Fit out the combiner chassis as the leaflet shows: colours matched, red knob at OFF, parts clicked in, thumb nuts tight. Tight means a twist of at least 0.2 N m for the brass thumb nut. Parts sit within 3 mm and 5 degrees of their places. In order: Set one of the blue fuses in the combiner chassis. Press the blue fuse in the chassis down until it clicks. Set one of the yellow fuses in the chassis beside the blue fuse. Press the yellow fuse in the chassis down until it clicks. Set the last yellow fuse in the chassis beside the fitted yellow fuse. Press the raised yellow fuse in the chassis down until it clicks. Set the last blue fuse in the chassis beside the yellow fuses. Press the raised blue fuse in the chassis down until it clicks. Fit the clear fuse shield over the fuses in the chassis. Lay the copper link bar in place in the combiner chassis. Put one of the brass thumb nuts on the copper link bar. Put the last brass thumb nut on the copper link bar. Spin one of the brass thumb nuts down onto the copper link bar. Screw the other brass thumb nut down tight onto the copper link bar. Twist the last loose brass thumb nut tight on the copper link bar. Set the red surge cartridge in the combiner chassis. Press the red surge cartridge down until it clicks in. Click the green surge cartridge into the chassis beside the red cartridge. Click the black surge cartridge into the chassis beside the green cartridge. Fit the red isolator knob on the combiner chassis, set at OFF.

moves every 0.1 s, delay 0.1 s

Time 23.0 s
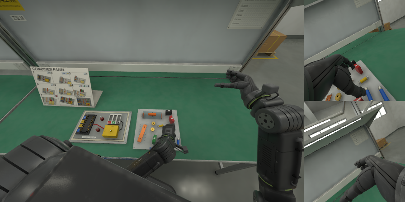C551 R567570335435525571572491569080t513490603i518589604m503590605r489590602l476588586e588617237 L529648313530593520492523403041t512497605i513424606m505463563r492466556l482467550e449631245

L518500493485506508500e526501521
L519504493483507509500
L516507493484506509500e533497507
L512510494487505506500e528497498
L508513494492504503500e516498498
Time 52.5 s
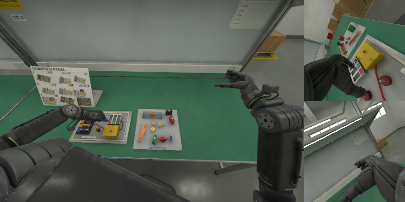C551 R567570335435526571572491569080t513490603i518589604m503590605r489590602l476588586e588617237 L423654336491594534400492494041t513498605i513424605m505464562r492466556l482467550e379582260

L565498499502497492500
L565498500501497491500
L565499500501497490500
L564499499500497489500
L565500499500497490500
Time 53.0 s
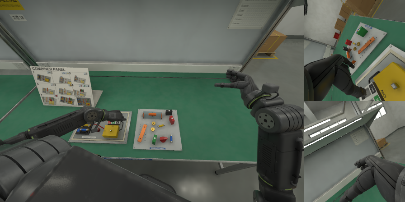C551 R567570335435526571572491569080t513490603i518589604m503590605r489590602l476588586e588617237 L452653336500593536401504489041t513498605i513424605m505464562r492466556l482467550e384592267

L565500500498496491500
L566501500497496493500e544552507
L566501501495496495500e550549510
L566503501492496498500e556545515
L566503502490496501500e561539521
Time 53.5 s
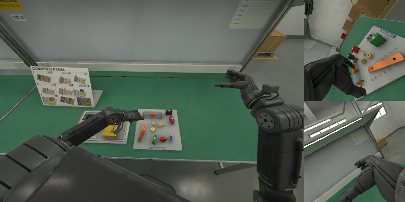C551 R567570335435526571572491569080t513490603i518589604m503590605r489590602l476588586e588617237 L480654336508595531403514482041t513498605i513424605m505464562r492466556l482467550e403613270

L565504501488496503500e564533525
L564504501487496505500e566526527
L557506501488496506500
L547508501490497505500
L531511500493498504500
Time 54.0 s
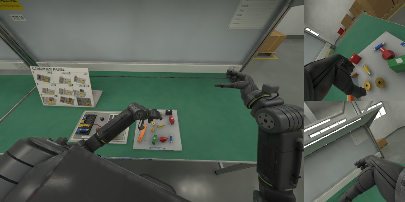C551 R567570335435526571572491569080t513490603i518589604m503590605r489590602l476588586e588617237 L507657337500599514403504475041t513498605i513424605m505464562r492466556l482467550e429624281

L516515499
L505513499
hold
L499502499
hold
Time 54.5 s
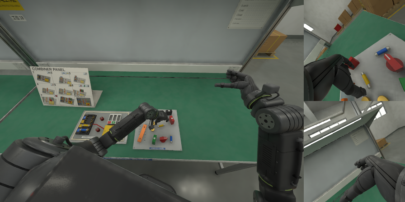C551 R567570335435526571572491569080t513490603i518589604m503590605r489590602l476588586e588617237 L513662337497600509404500473041t513498605i513424605m505464562r492466556l482467550e434625282

hold
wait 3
L498500500
hold
hold
hold
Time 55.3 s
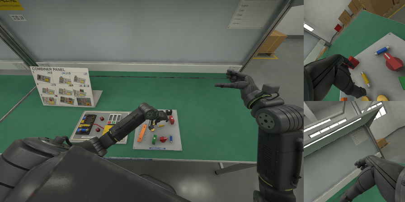C551 R567570335434526571572491569080t513490603i518589604m503590605r489590602l476588586e588617237 L513662337497600509404500473041t513498605i513424605m505464562r492466556l482467550e434625282

L501505498499500500500
L502512497
L502517497
L500518498
L499517499
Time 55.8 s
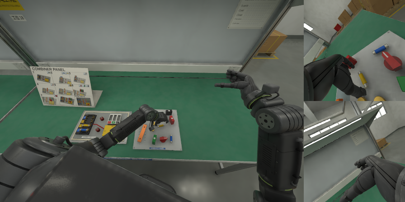C551 R567570335435526571572491569080t513490603i518589604m503590605r489590602l476588586e588617237 L513667337497600508404500473041t513498605i513424605m505464562r492466556l482467550e435625281

L499516499t500498500i500503500
L500511499t500496500i500505500
L500507499i500505500
Lt500496500i500505500
Lt500497500i500505500
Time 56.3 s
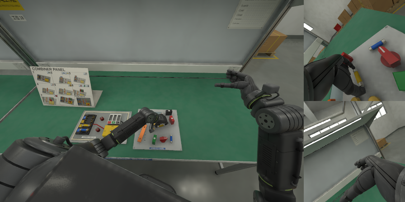C551 R567570335435526571572491569080t513490603i518589604m503590605r489590602l476588586e588617237 L513672337497600508404500473035t513494605i513430605m505464562r492466556l482467550e435626280

Lt500497500i500505500
Lt500501500i500501500
Lt500496500i500504500r500500499
Lt501491499i501509499m500500498r500500498l500500498
Lt501487499i501512499m500500497r500500497
Ll500500498
Lt500487499i501513498m500500497r500500498l501500498
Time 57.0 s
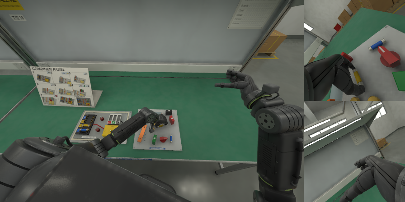C551 R567570335434526571572491569080t513490603i518589604m503590605r489590602l476588586e588617237 L513672337497600508404500473031t513492604i513433605m505463560r492466553l482467548e435626280

L499498499r500500498
L499491499m500500497r500500498l501500498
L497483499500500499500r500500498l500500498
L488478499502500497500
L475477500504501494500m500500498r500500498l500500498
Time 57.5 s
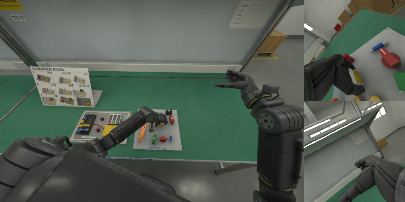C551 R567570335434525571572491569080t513490603i518589604m503590605r489590602l476588586e588617237 L512668336499600509404501473031t513492604i513433605m505463556r492467550l482467545e433625280

L459478500506503490500
L447480501507504487500e443483483
L440481501508505486500t501486499m500499498r500499499l500499499e438476481
L437483501508504487500e439470482
L436485502507504491500e443465485
